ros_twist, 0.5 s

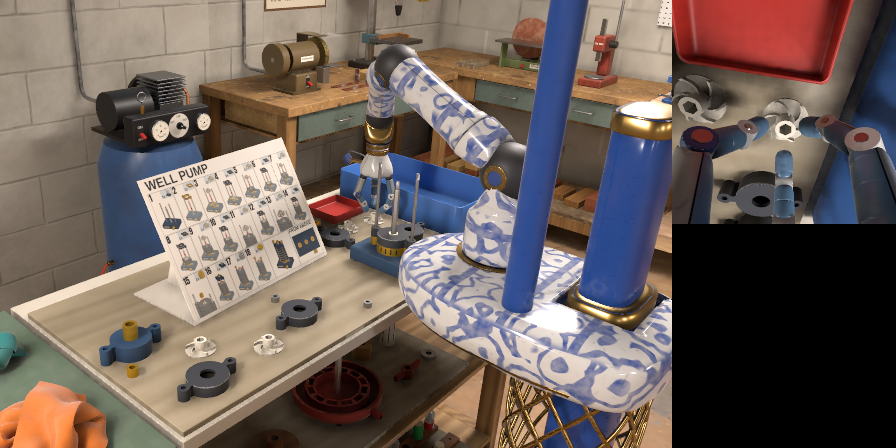R 554 -247 57, 0 -1 -100, -35 -94 1, 33, tips 0 -25 146, 21 12 146, -21 12 147. Base. Camera -470 1117 737, 59 -70 -40, -75 -66 4

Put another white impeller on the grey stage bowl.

twist: {linear: {x: -0.001, y: -0.004, z: -0.032}, angular: {x: 0.01, y: -0.01, z: 0.00}}
gripper: {position: 0.031}
thumb: {thumb_x: 0.000, thumb_y: 0.004, thumb_z: 0.002}
index: {index_x: -0.002, index_y: -0.002, index_z: 0.002}
middle: {middle_x: 0.007, middle_y: -0.004, middle_z: 0.000}
cmd_vel: {linear: {x: 0.000, y: 0.000}, angular: {z: 0.000}}
